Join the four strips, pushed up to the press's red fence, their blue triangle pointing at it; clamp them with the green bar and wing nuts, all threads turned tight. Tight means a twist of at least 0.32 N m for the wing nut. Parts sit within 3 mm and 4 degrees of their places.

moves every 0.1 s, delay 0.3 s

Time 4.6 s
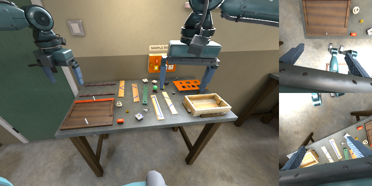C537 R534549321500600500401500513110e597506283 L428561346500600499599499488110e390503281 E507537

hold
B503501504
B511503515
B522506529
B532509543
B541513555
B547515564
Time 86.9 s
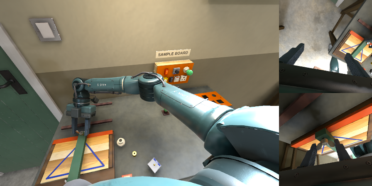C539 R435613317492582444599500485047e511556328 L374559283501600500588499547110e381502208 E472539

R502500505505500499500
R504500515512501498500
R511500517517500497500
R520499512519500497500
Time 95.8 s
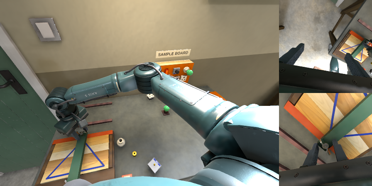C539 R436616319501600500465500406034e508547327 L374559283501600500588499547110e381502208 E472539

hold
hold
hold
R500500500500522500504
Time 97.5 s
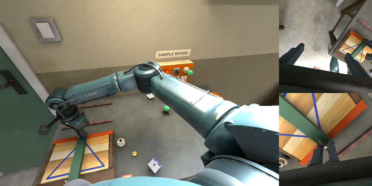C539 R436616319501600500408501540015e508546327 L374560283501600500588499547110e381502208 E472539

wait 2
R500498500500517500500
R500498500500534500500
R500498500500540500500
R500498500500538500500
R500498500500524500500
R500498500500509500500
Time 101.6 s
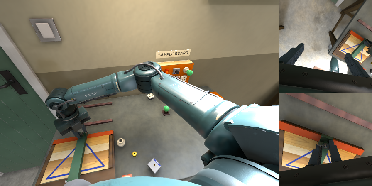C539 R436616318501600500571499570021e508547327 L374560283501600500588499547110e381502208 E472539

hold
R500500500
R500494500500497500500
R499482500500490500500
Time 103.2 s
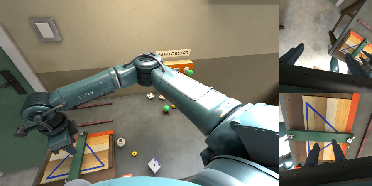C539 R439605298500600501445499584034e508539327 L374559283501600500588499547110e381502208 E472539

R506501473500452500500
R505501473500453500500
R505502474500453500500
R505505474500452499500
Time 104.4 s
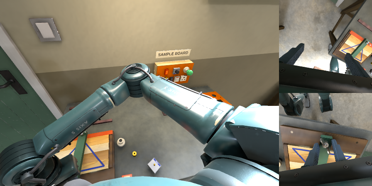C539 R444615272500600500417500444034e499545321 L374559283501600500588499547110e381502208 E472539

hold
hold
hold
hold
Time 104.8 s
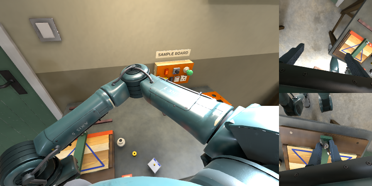C539 R444616272500600500417501445017e499546321 L374559283501600500588499547110e381502208 E472539

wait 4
R499500500
hold
hold
R499500500500522500504
R499500500500545500500
R499500500500554500500
R499500500500555501500
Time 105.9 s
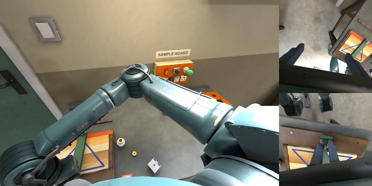C539 R444616272501600500417501445015e499546321 L374559283501600500588499547110e381502208 E472539

R499500500500556501500
R499500499500556500500
R499500499500556500500
R499500500500556501500
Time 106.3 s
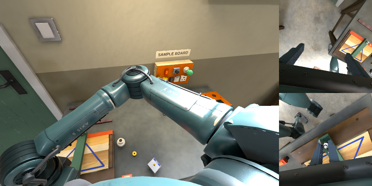C539 R444616272501600500401501514015e499547321 L374559283501600500588499547110e381502208 E472539

R499500500500556501500
R499500500500552500500
R499500500500533500500
hold
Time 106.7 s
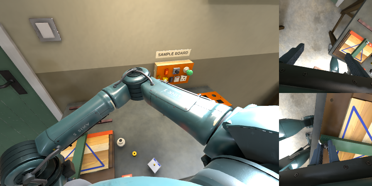C539 R444616272501600500442500582015e499548321 L374559283501600500588499547110e381502208 E472539

R499500500500503500500
hold
R499500500500505500500
R499500500500523500500
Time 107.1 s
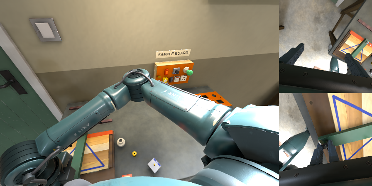C539 R444616272501600500487500599015e500550321 L374559283501600500588499547110e381502208 E472539

R499500500500540500500
R499500500500531500500
R499500500500513500500
hold
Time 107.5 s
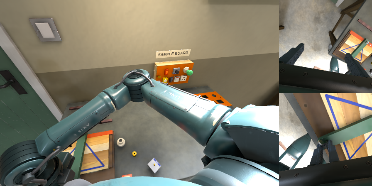C539 R444616272501600500502500600015e499550321 L374559283501600500588499547110e381502208 E472539

hold
R499500500501524501500
R499500500501543501500
R499500500500532500500
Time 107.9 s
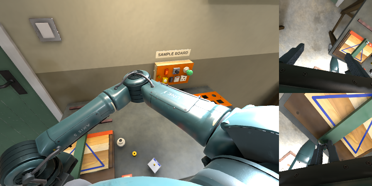C539 R444616272501600500528500596015e500551321 L374559283501600500588499547110e381502208 E472539

R499500500500513500500
hold
hold
R499500500500524500500
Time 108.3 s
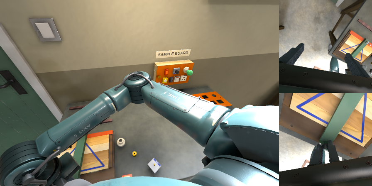C539 R444616272501600500562499578015e500552321 L374559283501600500588499547110e381502208 E472539

R499500500500543500500
R499500500500533500500
hold
hold
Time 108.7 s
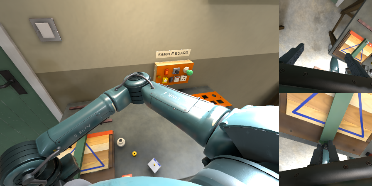C539 R444616272501600500579499561016e500552321 L374559283501600500588499547110e381502208 E472539

hold
R499500500500519501500
R499500500500533501500
R499500500500525500500
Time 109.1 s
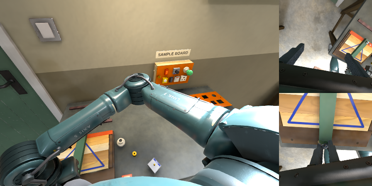C539 R444616272501600500589499546016e500553321 L374559283501600500588499547110e381502208 E472539

R499500500500511500504
hold
hold
hold
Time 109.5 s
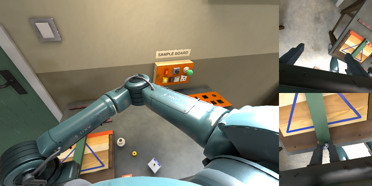C539 R444616272501600500598499522017e500554321 L374559283501600500588500547110e381502208 E472539

hold
hold
hold
R499500500500506500517
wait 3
R500493500500498500536
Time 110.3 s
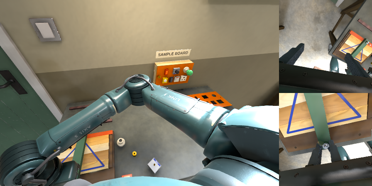C539 R444616272501600500598499519026e500554321 L374559283501600500588499547110e381502208 E472539

R499481500500491500500
R504469503500490500500
R512460507
R523460513
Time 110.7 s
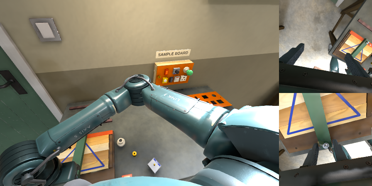C539 R444615272501600500598499517043e500554321 L374559283501600500588499547110e381502208 E472539

R534467519
R542475523500499500500
R545479525
R546482525500500499500
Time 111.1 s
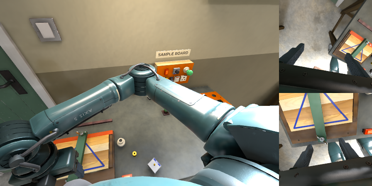C539 R449599275500600500597500526070e505545325 L374559283501600500588499547110e381502208 E472539

R547484526
R547486526
R547486526
R543487523
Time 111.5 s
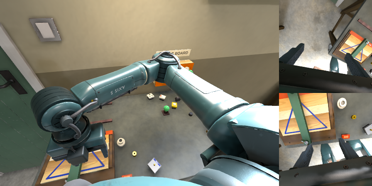C539 R468589285500600500596500527070e524541335 L374559283501600500588499547110e381502208 E472539

R535490519
R523493513
R510497506
hold
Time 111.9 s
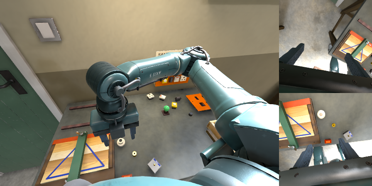C539 R488583296500600500596500526070e548539339 L374559283501600500588499547110e381502208 E472539

hold
hold
hold
hold
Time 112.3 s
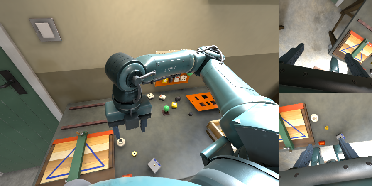C539 R494581299500600500596500527070e556538338 L374559283501600500588499547110e381502208 E472539

hold
hold
hold
hold
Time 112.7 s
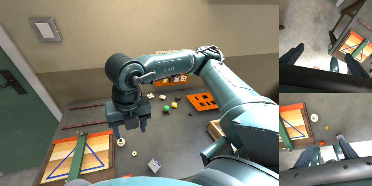C539 R494581299500600500596499527070e556538338 L374559283501600500588499547110e381502208 E472539

hold
hold
hold
hold
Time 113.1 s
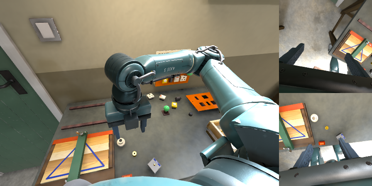C539 R494581299501600500596499527070e556538338 L374559283501600500588499547110e381502208 E472539

done
